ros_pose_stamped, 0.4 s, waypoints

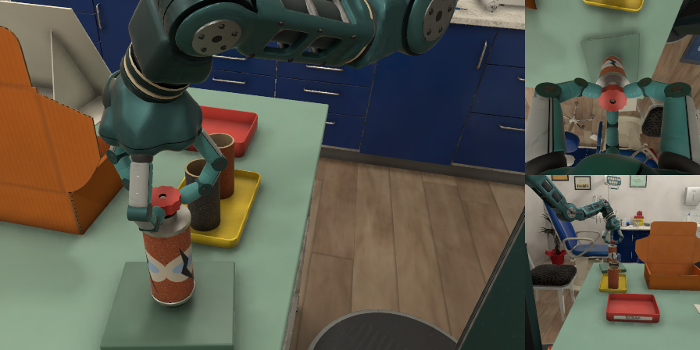R 271 482 1019, 0 0 -100, -100 -5 0, 33, tips 0 -25 136, 22 13 136, -21 12 135. Base. Camera -33 720 1320, 48 -67 -56, -80 -60 4
pose: {position: {x: 0.2706, y: 0.4822, z: 1.0187}, orientation: {x: 0.724, y: -0.690, z: 0.000, w: 0.003}}
gripper: {position: 0.0332}
thumb: {thumb_x: 0.0000, thumb_y: -0.0248, thumb_z: 0.1358}
index: {index_x: 0.0222, index_y: 0.0128, index_z: 0.1358}
middle: {middle_x: -0.0210, middle_y: 0.0121, middle_z: 0.1352}
base: {forward: 0.0000, left: 0.0000, turn_left: 0.000}

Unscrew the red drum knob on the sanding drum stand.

pose: {position: {x: 0.2713, y: 0.4820, z: 1.0188}, orientation: {x: 0.948, y: -0.317, z: 0.001, w: -0.001}}
gripper: {position: 0.0179}
thumb: {thumb_x: 0.0000, thumb_y: -0.0195, thumb_z: 0.1329}
index: {index_x: 0.0150, index_y: 0.0087, index_z: 0.1317}
middle: {middle_x: -0.0148, middle_y: 0.0090, middle_z: 0.1322}
base: {forward: -0.0001, left: 0.0000, turn_left: 0.000}
